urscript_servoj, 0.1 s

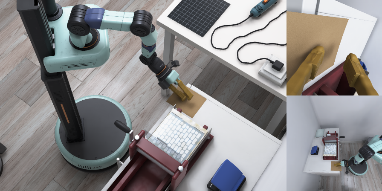R joints 17 75 107 26 -58 91, 426 -200 832, 60 -57 -56, 40 -38 83, 32. Torso joints 771. Camera 157 -972 2344, 6 47 -88, 99 -14 -1
servoj([0.3021, 1.3106, 1.8600, 0.4503, -1.0076, 1.5865])
rq_move(174)
set_torso([0.771])

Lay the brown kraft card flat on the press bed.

servoj([0.2889, 1.2957, 1.9075, 0.4538, -1.0457, 1.6055])
rq_move(173)
